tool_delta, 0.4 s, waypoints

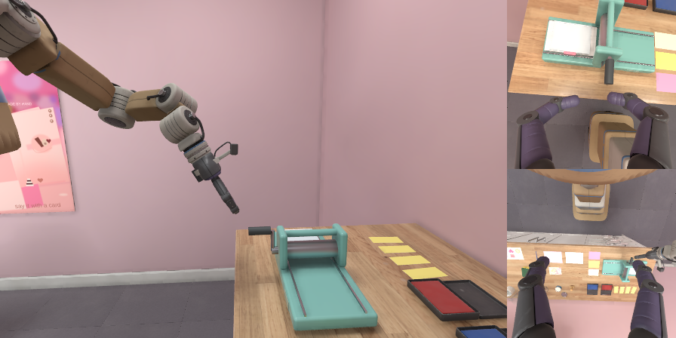R -180 -165 301, 0 100 0, -5 0 100, 126, tips 0 -74 146, 0 74 147. L -46 222 639, 52 86 -2, 16 -12 -98, 38, tips 0 31 133, 0 -24 129. Camera 376, 0 19 98, 100 2 0

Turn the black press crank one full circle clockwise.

R500500500 L505535527505508517501t500498497i500498501
